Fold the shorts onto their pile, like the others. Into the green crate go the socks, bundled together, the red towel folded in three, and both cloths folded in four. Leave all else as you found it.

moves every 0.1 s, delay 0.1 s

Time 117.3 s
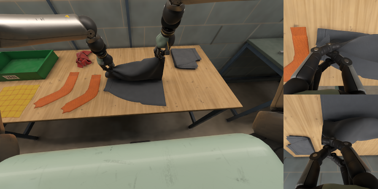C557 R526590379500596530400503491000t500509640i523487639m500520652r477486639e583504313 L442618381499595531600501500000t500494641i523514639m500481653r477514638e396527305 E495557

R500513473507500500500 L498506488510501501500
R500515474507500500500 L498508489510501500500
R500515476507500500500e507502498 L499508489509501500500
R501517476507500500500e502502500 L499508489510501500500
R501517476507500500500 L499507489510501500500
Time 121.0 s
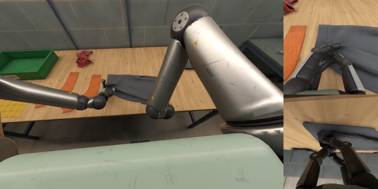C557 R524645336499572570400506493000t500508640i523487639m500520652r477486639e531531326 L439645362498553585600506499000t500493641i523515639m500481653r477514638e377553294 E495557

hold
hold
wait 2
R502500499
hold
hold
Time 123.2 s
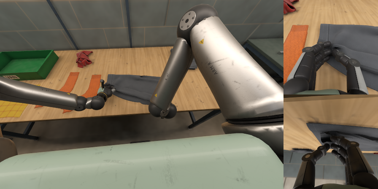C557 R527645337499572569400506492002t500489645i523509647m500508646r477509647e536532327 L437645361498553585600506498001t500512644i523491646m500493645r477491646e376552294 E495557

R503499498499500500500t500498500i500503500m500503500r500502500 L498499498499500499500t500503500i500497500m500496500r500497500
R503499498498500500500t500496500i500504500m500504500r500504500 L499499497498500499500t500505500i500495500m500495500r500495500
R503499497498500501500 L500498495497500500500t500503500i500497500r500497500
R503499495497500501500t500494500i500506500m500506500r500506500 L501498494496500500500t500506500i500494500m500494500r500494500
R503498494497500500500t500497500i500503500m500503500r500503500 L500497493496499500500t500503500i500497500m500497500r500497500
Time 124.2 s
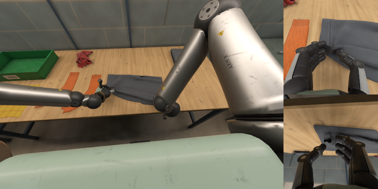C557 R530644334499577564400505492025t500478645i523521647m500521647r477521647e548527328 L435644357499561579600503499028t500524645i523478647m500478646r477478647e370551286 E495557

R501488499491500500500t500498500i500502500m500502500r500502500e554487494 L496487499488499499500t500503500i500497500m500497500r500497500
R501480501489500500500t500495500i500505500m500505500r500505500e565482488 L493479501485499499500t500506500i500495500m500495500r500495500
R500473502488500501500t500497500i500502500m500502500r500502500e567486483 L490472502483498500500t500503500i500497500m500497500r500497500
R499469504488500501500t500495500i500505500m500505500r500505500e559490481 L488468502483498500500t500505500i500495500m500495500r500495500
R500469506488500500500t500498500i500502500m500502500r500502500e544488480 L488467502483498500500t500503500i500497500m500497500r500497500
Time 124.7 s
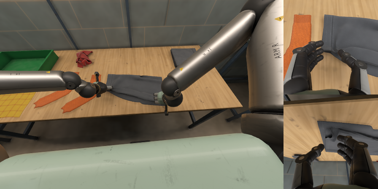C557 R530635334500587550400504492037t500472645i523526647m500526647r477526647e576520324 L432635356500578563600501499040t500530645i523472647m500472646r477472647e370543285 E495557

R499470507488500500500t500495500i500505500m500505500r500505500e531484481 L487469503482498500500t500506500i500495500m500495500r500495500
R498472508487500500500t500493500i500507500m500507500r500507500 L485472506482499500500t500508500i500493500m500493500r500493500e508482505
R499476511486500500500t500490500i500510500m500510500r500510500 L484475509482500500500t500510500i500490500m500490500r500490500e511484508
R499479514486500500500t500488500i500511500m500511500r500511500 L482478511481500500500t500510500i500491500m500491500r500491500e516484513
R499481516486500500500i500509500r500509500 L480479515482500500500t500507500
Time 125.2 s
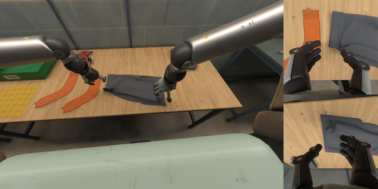C557 R529620339500596528400502491052t500465645i523534647m500534647r477534647e593513315 L424620359500594535600500501057t500538645i523463647m500463646r477463647e373531286 E495557

R499482518486500500500m500505500r500505500 L479482517483500500500
R498484519487500500500 L477484518483500500500m500498500r500498500e533484526
R499488516489501500500t500498500 L481487516486500500500i500499500e535483524
R500492511493501500500 L487490512491500500500e529488518
R500495505496500500500 L493494505496500501500e518495512
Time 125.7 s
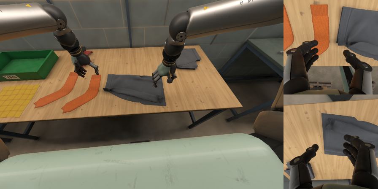C557 R529612348500600503400500491069t500456645i523543647m500542647r477542647e591511314 L413612367501600504600499501069t500544645i523458647m500457646r477457647e386522296 E495557

Le508498506
hold
hold
L500500499
hold
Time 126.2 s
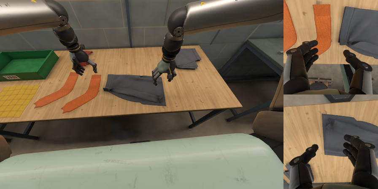C557 R528611349500600500400500490070t500456645i523543647m500543647r477542647e589511315 L411610368500600500600500501070t500544645i523458647m500457646r477457647e390520298 E495557

hold
R500500500
hold
L500499499
hold
hold
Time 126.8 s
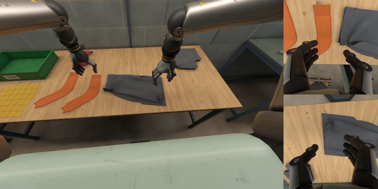C557 R528611350500600500400500490070t500456645i523543647m500543647r477542647e589511315 L411611368500600500600500501070t500544645i523458647m500457646r477457647e390520298 E495557

R499499500500497500500t500501500i500499500m500499500r500499500 L508499498500496500500t500499500
R498499501500493500500t500505500i500498500m500498500r500498500 L516500497500492500500t500498500i500502500m500502500r500502500
R497501503500489500500t500501500i500499500m500499500r500499500 L525501497500488500500t500499500i500501500m500501500r500501500
R496503503500486500500t500504500i500496500m500496500r500496500 L531502496500485500500t500492500i500504500m500504500r500504500e513501509
R495504503500484500500t500504500i500495500m500495500r500495500 L534503496500483500500t500499500i500501500m500501500r500501500e514502510
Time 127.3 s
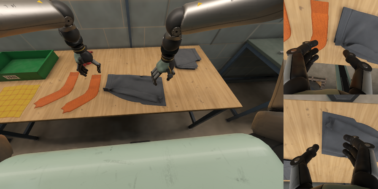C557 R527611351500600500402500478066t500458645i523542647m500541647r477541647e587511315 L419611368500600500599500515068t500543645i523458647m500458646r477458647e391521300 E495557

R495505504501483500500t500505500i500495500m500495500r500495500 L534505496500482500500t500496500i500504500m500504500r500504500e514503510
R494506504501483500500t500505500i500495500m500495500r500495500 L532507496500482500500t500495500i500505500m500505500r500505500e516500510
R494508503500484500500t500507499i500496499 L530508496500482500500i500505500m500505500r500505500e517501510
R494510502500484500500t500517496i500491498m500491498r500491498 L529509497501482500500t500495500i500505500m500505500r500505500e514506510
R494511501500484500500t500502500i500498500m500497500r500497500 L528511497501482500500t500495500i500505500m500505500r500505500e514510511
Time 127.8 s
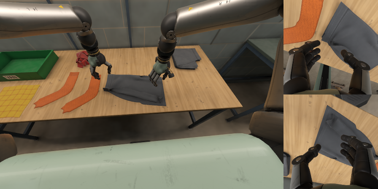C557 R524615353500600500414500449052t500465645i523535646m500534647r477534647e583511317 L436615366500600500588500547055t500537645i523464647m500464646r477464647e399521304 E495557

R494511501500484500500t500501501i500496501m500496500r500496500 L526512498500483500500t500495500i500505500m500505500r500505500
R494513501500483500500t500502500i500499500 L526513498500483500500t500495500i500505500m500505500r500505500
R494514501500484501500t500515497i500493499m500493499r500493499 L524514498501482500500t500495500i500505500m500505500r500505500
R493515501500484501500t500502500i500498500m500498500r500498500e494514509 L523515498501483500500t500495500i500505500m500505500r500505500
R493516500500483500500t500501501i500496500m500496500r500496500e492514509 L523516499500483499500t500495500i500505500m500505500r500505500
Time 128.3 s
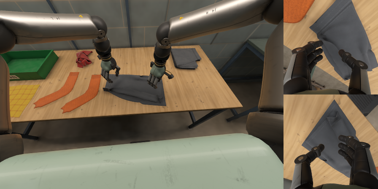C557 R520623354500600500434500425034t500476643i523528646m500527646r477527646e578513320 L450622366499600500567500574042t500530645i523471647m500471647r477471647e406526310 E495557

R494517500500484500500t500500502i500496501m500496501r500496501e490512508 L522516500500482499500t500495500i500505500m500505500r500505500
R494518500501484500500t500503501e490511507 L520518499501482500500t500495500i500505500m500505500r500505500
R493518499500484500500t500504500i500496500m500495500r500495500e491515508 L519518499501483500500t500495500i500505500m500505500r500505500
R492519498500486500500t500505500i500495500m500495500r500494500 L519520500500485500500t500495500i500505500m500505500r500505500
R493522499500488500500t500505500i500495500m500495500r500495500 L516522501500488500500t500495500i500505500m500505500r500505500
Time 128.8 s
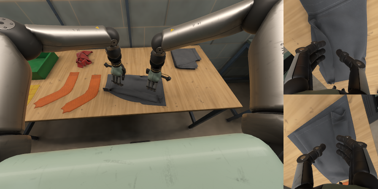C557 R516633355500600500460500408027t500478645i523523647m500522647r477522647e574521324 L462633366500600500540500592027t500523645i523479647m500478647r477478647e413535315 E495557

R494529499500489500500i500495500m500495500r500495500e493525509 L513529500501490500500t500495500i500505500m500505500r500505500
R494534498501490500500t500503499i500498499m500498499r500498499e494531510 L510534500501491500500t500493498i500504499m500503499r500504499
R497528499t500510496i500495498m500494498r500494498 L505528499500494500500t500484494i500509497m500508497r500509497
R499517499t500501500i500499500m500499500r500499500 L502518499t500499500i500501500m500501500r500501500
R500508498t500501500 L500508498t500495499i500503500m500503500r500503500
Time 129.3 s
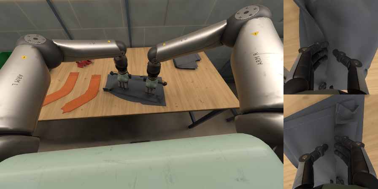C557 R514648354500600500475500403012t500485643i523517645m500515646r477515646e570532328 L467648366500600499525501597008t500512642i523487645m500486645r477487645e420545318 E495557

Rt500506498i500497499m500497499r500497499 Lt500506503i500496502m500497502r500497502
Rt500497501i500499500m500500501r500501500 Lt500505502i500497501m500498501r500498501
Rm500501501
Rt500495502i500501501m500502501r500502501
Lr500499500
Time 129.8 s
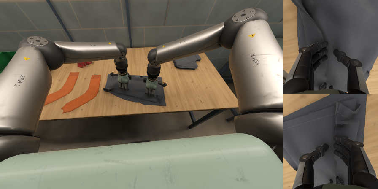C557 R514650354500600500474500403014t500484644i523516646m500515647r477515646e569534329 L467649366500600500525500597014t500516645i523484647m500484647r477485647e420547318 E495557

L499499499
R499498499
hold
hold
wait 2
R500501499497499501500 L500500500497500501500
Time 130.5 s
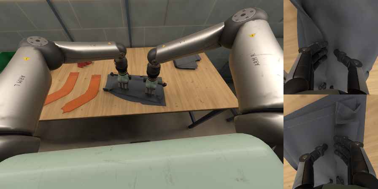C557 R513649354500600500474500403016t500483645i523516646m500516647r477516647e569534329 L467649366500600500525500597015t500517645i523484647m500484647r477484647e420547318 E495557

R500502499494499502500 L500501500494500502500
R501502500493500502500 L500502500493500502500
R501502500493501502500 L500502500494500501500
L501500499496500501500
R499499499
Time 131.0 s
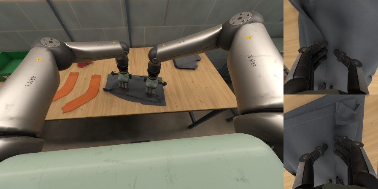C557 R513651354497600490475490404016t500483645i523516646m500516647r477516647e569536329 L467650367498600490525510596015t500517645i523484647m500484647r477484647e427548319 E495557

hold
hold
R500501499 L499501499
R500502499
hold
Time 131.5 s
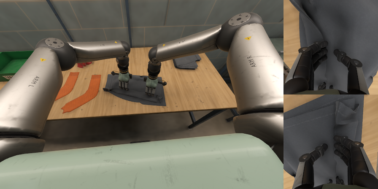C557 R513651355497599490475489404016t500483645i523516646m500516647r477516647e569536329 L467651367497599489525511596015t500517645i523484647m500484647r477484647e429549320 E495557

R500500499
L500500498
hold
Lt500501500
hold
hold
Rt500499501
Lt500501501
hold
hold
R500501499 L500501498
L500502498
R500501499
Lt500501500
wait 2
R500501498t500495500i500502500m500503500r500503500 L499501497501500500500t500504500i500497500m500497500r500497500
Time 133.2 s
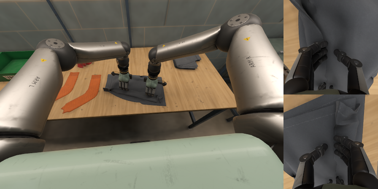C557 R513651355497599490475490404016t500483645i523516646m500516647r477516647e569537330 L467651367497599489525511596016t500517645i523484647m500484647r477484647e429549320 E495557

R499501496501500500500t500496500i500501500m500502500r500502500 L499501496502500499500i500498500m500498500
R499501495t500492500i500505500m500506500r500506500 L499501495t500507501i500495500m500495500r500493500
R499501495501499499500t500495501i500503501m500504500r500504501 L499501495501500500500t500505501i500498500m500498500r500495500
R499501496502499499500t500492500i500506500m500507499r500507500 L499501495501500500500t500507501i500496500m500495500r500493500
R499501496i500505500m500505499 L499501496501500499500i500498500m500498500
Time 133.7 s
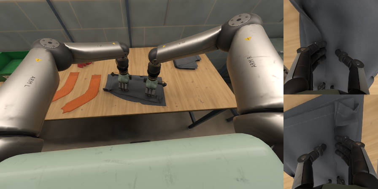C557 R513652354498600492475491404024t500479645i523519646m500520646r477520646e569537329 L467651366497600492525509596023t500522645i523480647m500481646r477480646e425549319 E495557

R499501495t500490500i500508500m500508500r500509500 L499501495t500508500i500495500m500495500r500492500
R499501496501500500500m500504501 L499501495501500500500t500506500i500497500m500498500r500495500
R500501496t500490500i500509500m500504501r500509500 L499501496t500509500i500495500m500495500r500493500
R500500496t500491501i500508500m500503501r500508500 L499501496
R500500496t500488500i500510500m500506500r500510500 L499501496t500510500i500494500m500493500r500493500
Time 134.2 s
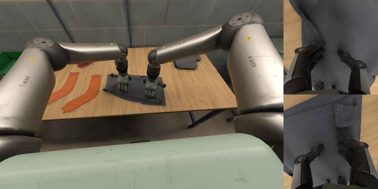C557 R513652352498600494475494403039t500471644i523527646m500527646r477528646e570536329 L466651364498600494525506597035t500528645i523476647m500476646r477472646e422548319 E495557

R500501496501500499500i500508500m500507500 L499501496501500500500i500496500m500496500
R499501497t500489500i500509500m500509500r500508500 L499501496t500510500i500494500m500494500r500493500
R499500497t500489500i500508500m500509500r500507500 L499501496t500509500
R500500497t500489500i500507500m500509500r500507500 L499501497500500499500t500511500i500494500m500492500r500492500
R500500497501500500500t500488500i500507500m500509500r500507500 L499500497
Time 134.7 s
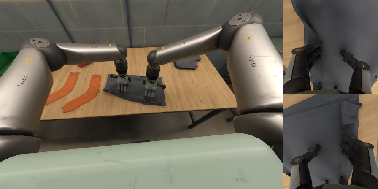C557 R512652350499600494475494403057t500461644i523539646m500536646r477539646e569536330 L466651362498600495525505597051t500537644i523469647m500468646r477465646e420548318 E495557

R500500497m500508500r500506501 L499500496t500511500i500494500m500491500r500492500
R500501496t500489501i500506500m500508500r500507501 L499501496m500493500
R500501496i500504500 L499501497501500500500t500510500i500494500m500494500r500493500
R500501497t500490500i500505500m500506500r500506500 L499500497t500509500i500495500m500497500r500494500
R500500497501501500500t500496500i500502500m500502500r500503500 L499500497t500510500i500494500m500496500r500493500
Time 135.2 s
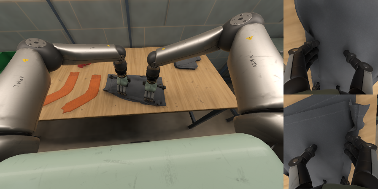C557 R512652349499600495475495403077t500452645i523547646m500546646r477547647e570536329 L465651361499600496525505597069t500546644i523462647m500459646r477456646e417548318 E495557

R500500497t500502500i500498500m500498500r500499500 L499501497i500495500m500496500
R500501497 L499501496t500507500i500495500m500493500r500494500
R500501496t500500501i500500501m500501500r500499500 L499500495i500496499m500493500
R499500495t500498500i500503500m500503500r500501500 L499500495t500506500i500495500m500491500r500494500
R499500495500500499500i500502500m500502500 L499501496t500503500
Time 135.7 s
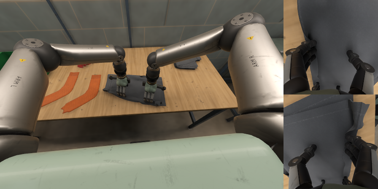C557 R511652347498600496475496403078t500451645i523547646m500547646r477548647e570536329 L465651359499600496525504597085t500555644i523454647m500452646r477449646e416548317 E495557

R499501495t500495500i500506500m500506500r500505500 L499501496501500500500t500505500i500495500m500492499r500494500
R499501495t500498500i500503500m500503500r500503500 L499501496t500502501i500497500m500495500r500497501
R499500495t500495500i500506500m500507500r500506500 L499500496t500505500i500494500m500493500r500496500
R500500496501499500500t500499500i500503500m500503500r500504500 L499500496t500502500i500496500m500495500r500499500
R499501496t500496500i500506500m500506500r500507500 L499501495t500504500i500494500m500493500r500496500
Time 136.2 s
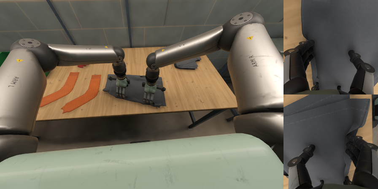C557 R511652346499600496474496403088t500446645i523551647m500551646r477550647e570536329 L465651358499600497525503597098t500560645i523448647m500444646r477442647e414548317 E495557

R499501496t500498500i500503500m500503500r500504500 L499500495t500502500m500496500r500498500
R499500495t500495499i500506500m500506500r500507499 L499500496t500504500i500494500m500494500r500495500
R499500495i500503500m500504500 L499500496t500502500i500497500m500500499r500500501
R499500495t500494499i500504500m500506500r500508499 L499500496t500504500i500495500m500499500r500498500
R499500496t500496500i500499500m500500501r500503500 L499500496t500502500i500497500m500502500r500501500
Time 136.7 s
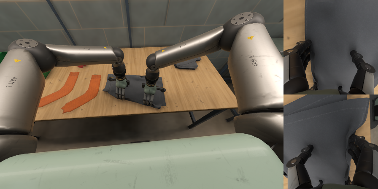C557 R511652344499600497475497403100t500441644i523558647m500558647r477558646e570536329 L464651356499600497525503597111t500565644i523441647m500436646r477437647e413548316 E495557

R499500496t500494500i500502500m500501500r500502500 L499500496t500504500i500494500m500498501r500497500
R499500496t500497500i500501500m500499500r500498501 L499500496t500501501i500497500m500500501r500499500
R499499496t500494500i500504500m500503500r500502501 L499500496t500503500i500494499m500497500r500496500
R499499497t500497501i500501500m500501500r500500501 L499500496t500501500m500499500r500498500
R499500497t500495500i500504500m500504500r500503500 L499500496t500503500i500493499m500496500r500496500
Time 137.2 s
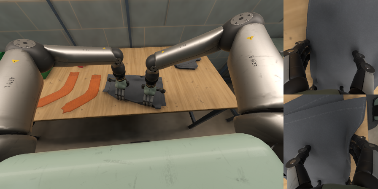C557 R510652342499600497475497403109t500434644i523561647m500561647r477561647e570536329 L464651355499600497525503597118t500571644i523436647m500435647r477435647e411548316 E495557

R500500496t500493500i500507500m500507500r500506500 L499499496t500503500m500495500r500496500
Rt500493500i500509500m500508500r500508500 Lt500501501
Rt500496500 Lt500498502r500498500
Rt500500501i500502500 Lt500497502
Rm500501500 Lt500496502
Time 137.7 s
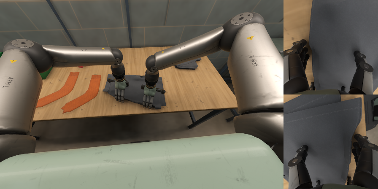C557 R510652341499600497475497403126t500426644i523571647m500570647r477570647e570536329 L463651353499600497525503597126t500574644i523429646m500429646r477429647e411548316 E495557

R500498499t500501501 L500499499
R500491499500502500500e499494499 L500492498501501500500
R500483499501503500500t500502500m500499500r500499500e500487497 L500483498501503499500i500501501m500501500r500501500
R499474498502507499500t500504501i500498500 L500474498502507499500t500497501i500503501m500502501r500502501
R499470495502513499500t500501500i500499500 L499470497502512500500t500500499m500501500r500501500
